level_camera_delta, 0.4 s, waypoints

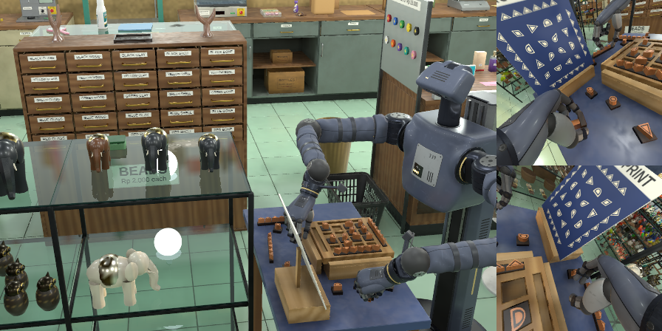R 167 960 1593, 1 100 -1, -63 0 -77, 26, tips 15 26 124, 23 67 126, 6 67 126, -10 40 66, -21 39 60. L 339 994 1350, 9 93 36, 97 0 -23, 13, tips 15 -28 124, 16 -68 125, 6 -45 63, -10 -42 56, -22 -42 51. Camera 1828, 0 41 91, 100 0 0

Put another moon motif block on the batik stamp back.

R500500500t500500500i500500500m500500500r500500500l500500500 L509501503466500509487t502481493i503518494m500500500r500501501l500500500
